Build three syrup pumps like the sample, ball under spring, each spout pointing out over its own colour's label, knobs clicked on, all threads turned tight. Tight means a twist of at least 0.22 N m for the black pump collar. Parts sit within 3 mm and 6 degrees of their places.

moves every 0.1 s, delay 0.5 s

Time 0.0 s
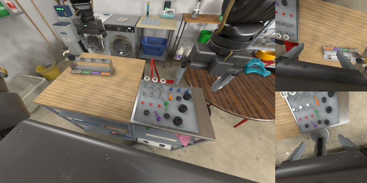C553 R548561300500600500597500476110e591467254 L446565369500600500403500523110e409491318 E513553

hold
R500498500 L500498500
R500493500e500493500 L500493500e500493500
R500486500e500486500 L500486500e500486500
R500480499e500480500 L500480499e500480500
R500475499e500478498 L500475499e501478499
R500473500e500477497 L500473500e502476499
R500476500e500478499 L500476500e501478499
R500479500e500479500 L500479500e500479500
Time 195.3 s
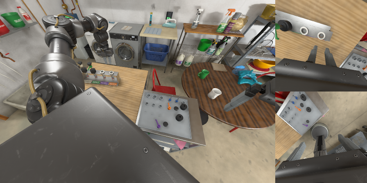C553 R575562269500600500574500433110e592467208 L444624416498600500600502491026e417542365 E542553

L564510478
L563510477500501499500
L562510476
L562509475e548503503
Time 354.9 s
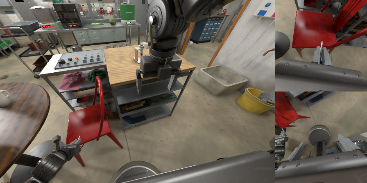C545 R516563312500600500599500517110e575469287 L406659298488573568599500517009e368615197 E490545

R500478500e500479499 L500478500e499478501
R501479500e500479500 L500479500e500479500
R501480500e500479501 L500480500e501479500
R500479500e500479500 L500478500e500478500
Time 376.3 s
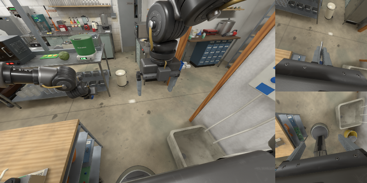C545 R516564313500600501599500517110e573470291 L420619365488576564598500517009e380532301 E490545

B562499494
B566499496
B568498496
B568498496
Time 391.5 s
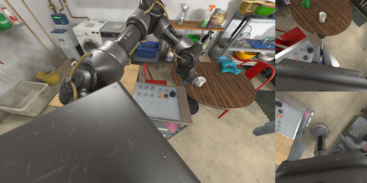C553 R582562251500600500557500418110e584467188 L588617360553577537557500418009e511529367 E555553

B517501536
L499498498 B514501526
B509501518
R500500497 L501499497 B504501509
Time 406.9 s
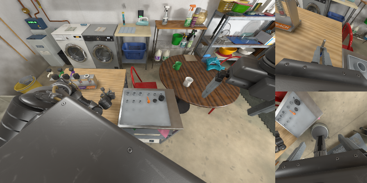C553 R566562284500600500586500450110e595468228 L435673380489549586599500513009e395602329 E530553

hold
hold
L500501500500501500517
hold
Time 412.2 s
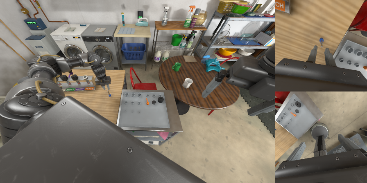C553 R566562284500600500586500450110e596468229 L433659376500600500600500509026e389574341 E530553

L500509499
L501519500e502502501
L501528501
L501530501
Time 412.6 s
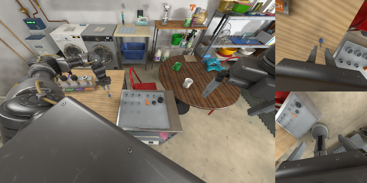C553 R566562284500600500586500450110e595467227 L432660375500600500600500509026e388573339 E530553

L500526499
L499518499
L500509499
hold
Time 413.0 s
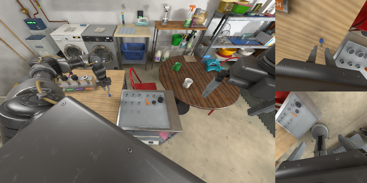C553 R566562284500600500586500450110e595468228 L432664375500600500600500509026e389575340 E530553

hold
L500500500501500500481
L500500500
L500499500500500500500
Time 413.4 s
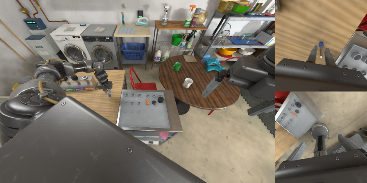C553 R566562284500600500586500450110e595468228 L432674375500600500600500509026e391579340 E530553

hold
hold
hold
L500500500500500500497
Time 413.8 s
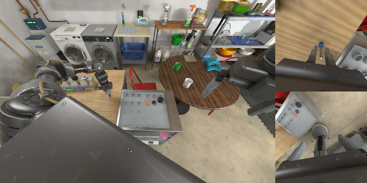C553 R566562284500600500586500450110e595468228 L432675375500600500600500509019e391579340 E530553

L500498500
L500490499
L499480500
L495472503
L488466506
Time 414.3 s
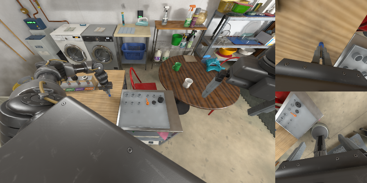C553 R566562284500600500586500450110e595468228 L432675375500600500600500509009e391579340 E530553

L477461513500501500500
L468459518e487471497
L460460522e488469497
L455460526500501500500e491471498
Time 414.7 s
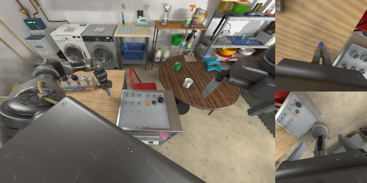C553 R566562284500600500586500450110e595468228 L432667376500600500600500509009e389576340 E530553

L453463527e495476500
L452465528500501500500e499478502
L451467528e504480506
Re499500500 L451470528500501501500e512479512
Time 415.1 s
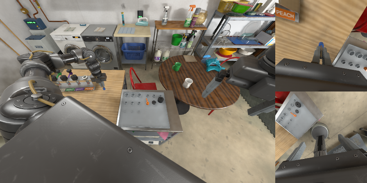C553 R566562284500600500586500450110e595467228 L419650383500600501600500508009e383564338 E530553

L453475527e520481517
Re500501500 L457482525500501501500e530486523
L465495520e536495526
L474503517e541505527
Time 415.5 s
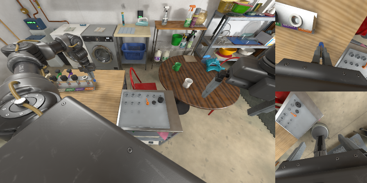C553 R566562284500600500586500450110e595468228 L399636395501600500600499507009e383555338 E530553

L486510511e530509517
L494515506e513509507
L498513501e502506501
L499507500e500503501
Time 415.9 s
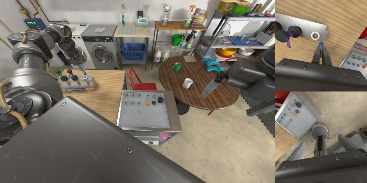C553 R566562284500600500586500450110e595468228 L381629404501600500600499506009e394549347 E530553

Le500502500
Le500501500
L501500500e500500499
Le500500500
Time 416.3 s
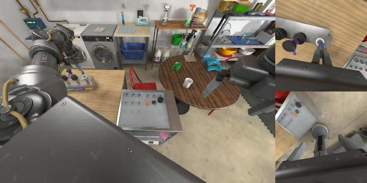C553 R566562284500600500586500450110e595467227 L377633407500600500600500506009e402552351 E530553

hold
hold
L499503496
L499506494
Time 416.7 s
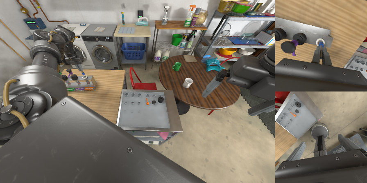C553 R566562284500600500586500450110e595467227 L377634407500600500600500506009e402553352 E530553

L499507495
L499508498
L500513500
L501517501
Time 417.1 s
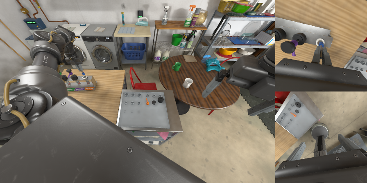C553 R566562284500600500586500450110e595468227 L377635407500600500600500506009e401553351 E530553

L501515500
L500510500
hold
L500501499
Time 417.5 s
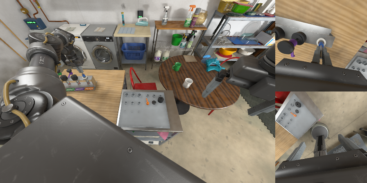C553 R566562284500600500586500450110e595468228 L376639406500600500600500506009e399555350 E530553

hold
hold
hold
hold
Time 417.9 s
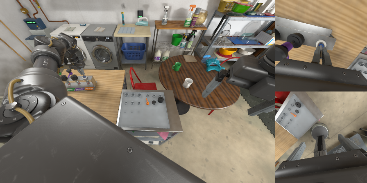C553 R566562284500600500586500450110e595467227 L376644406500600500600500506009e400558350 E530553

L500500500500500500517
hold
L500499500
hold
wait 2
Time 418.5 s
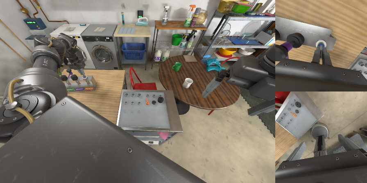C553 R566562284500600500586500450110e595468227 L376644406500600500600500506009e399558350 E530553

hold
hold
L500490500
L500479500
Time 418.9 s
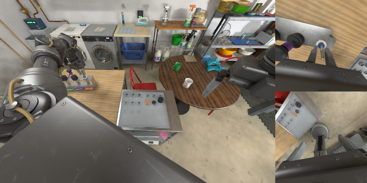C553 R566562284500600500586500450110e595468228 L376644406500600500600500506026e400558350 E530553

L501471499
L502468498
L509472496
L520481494500499500500
L538491490500497500500
L553498487500495500540e480492485
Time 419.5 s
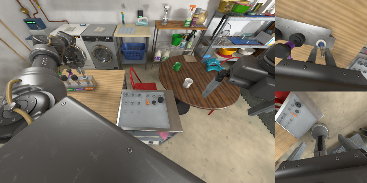C553 R566562284500600500586500450110e595468227 L376638406500600500600500506026e398553350 E530553

L561503485500494500540e490494492
L565507483500494500540e499499499
L566510483500494500527e505501504
L566511483500494499500e513496509
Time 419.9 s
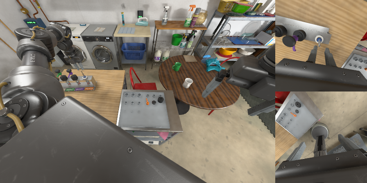C553 R566562284500600500586500450110e595468228 L382628404500600500600500507026e390547345 E530553

L566511483499494499500
L564511483499494499500
L565511483499493499500
L565511483499493499500
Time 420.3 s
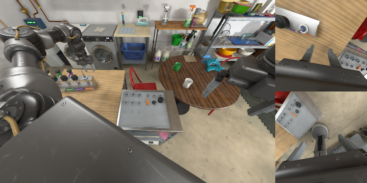C553 R566562284500600500586500450110e595468228 L407630398499600501599501515061e389546343 E530553

L564510483500494499500e538501519
L564510483500494499500
L564510483500494500500
L564511483500494500500
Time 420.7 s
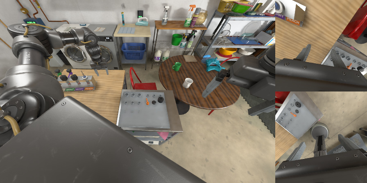C553 R566562284500600500586500450110e595467227 L435634391499600501597500524067e398545350 E530553

L564510483500494499500
L564510484500494499500
L564510484500494500500e558506509
L564511484500494500500
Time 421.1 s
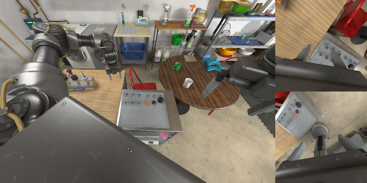C553 R566562284500600500586500450110e595468228 L462639384500600501594500533067e416547358 E530553

L564512483500494500500
L563513483500494500500
L563514484500494499500
L561516484500494499500
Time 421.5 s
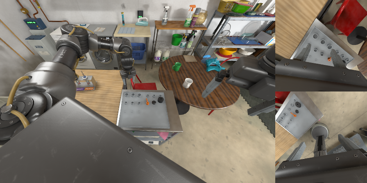C553 R566562284500600500586500450110e595467228 L489643377500600501591500541067e439550362 E530553

L559520485500494500500
L555522486500495500500
L549523487501495499500
L539524490501496499500
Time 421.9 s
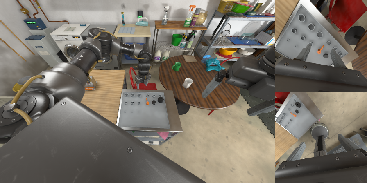C553 R566562284500600500586500450110e595468228 L516649370499600500587501550067e464556361 E530553

L529526493501496500500
L521527495500497500500
L512525497
L505521500
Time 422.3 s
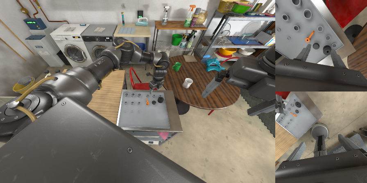C553 R566562284500600500586500450110e595468228 L540657363500600499582501557067e489565351 E530553

L501513500
L500507500
hold
hold
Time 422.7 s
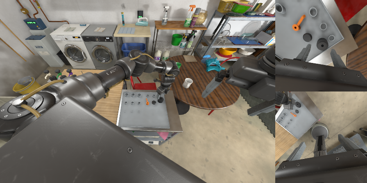C553 R566562284500600500586500450110e595468228 L552668360499600500579501561067e501573341 E530553

hold
L499509501
L499517502
L499520501
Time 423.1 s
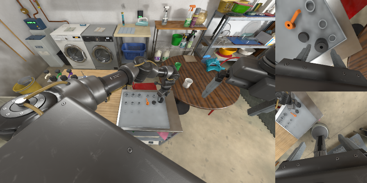C553 R566562284500600500586500450110e595468228 L553673360500600500579500561067e503576339 E530553

L500516501
L500510500
hold
hold
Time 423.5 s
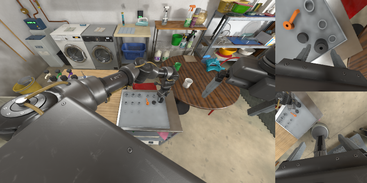C553 R566562284500600500586500450110e595468228 L552677361500600500579500561067e504579338 E530553

L500500500501500499478
L500500500
L500500500500500500500
hold
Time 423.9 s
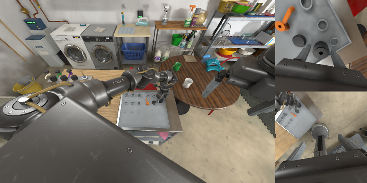C553 R566562284500600500586500450110e595468228 L552681361500600500579500561067e506582334 E530553

hold
hold
L500499500500500500493
hold
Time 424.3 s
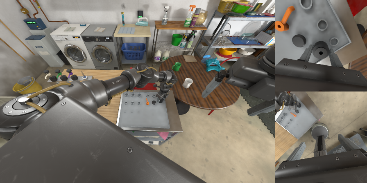C553 R566562284500600500586500450110e595468228 L553681361500600501579499561051e505582335 E530553

hold
L497491500500499500500
L494482501500498500500
L484473505500494500500e473477529
L471471508499491500500e462475534
L457469513499488500500
